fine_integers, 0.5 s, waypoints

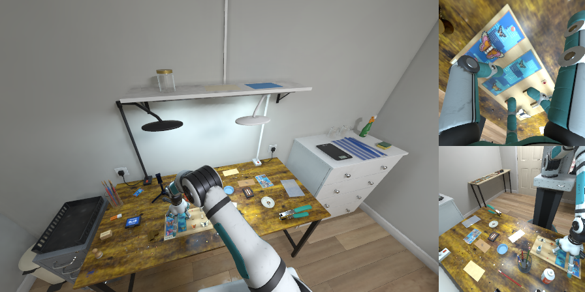R 587 315 60, 0 0 -100, 5 -100 0, 60, tips 0 -38 140, 113 -37 129, 22 31 140, -22 31 139, -111 -36 131. Base. Camera 30 173 943, 82 -15 -56, -18 -98 0
58653,31550,5968,31393,816,29,5983,0,-3773,13957,11251,-3671,12925,2248,3095,13967,-2222,3054,13935,-11060,-3599,13125,0,0,0

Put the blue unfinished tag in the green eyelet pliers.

58594,31033,2068,31459,955,30,5996,0,-3755,13908,11326,-3705,12865,2192,3065,13962,-2221,3068,13929,-11368,-3690,12808,0,9,0
